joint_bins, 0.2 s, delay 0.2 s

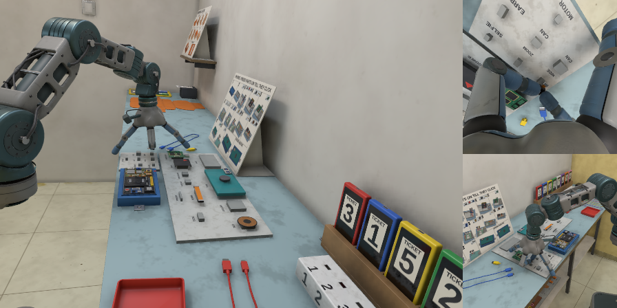R joints 35 -69 39 75 11 62 -45, 619 144 22, 10 -4 -99, 36 93 0, 6, tips 0 -12 128, 119 0 142, 0 13 128, -119 0 142. Torso joints 430. Camera 178 -834 389, 60 74 -31, 80 -60 11

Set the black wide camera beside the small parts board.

128 128 129 129 127 126 129 6 128 128 128 128 128 128 128 128 128 128 128 128 128
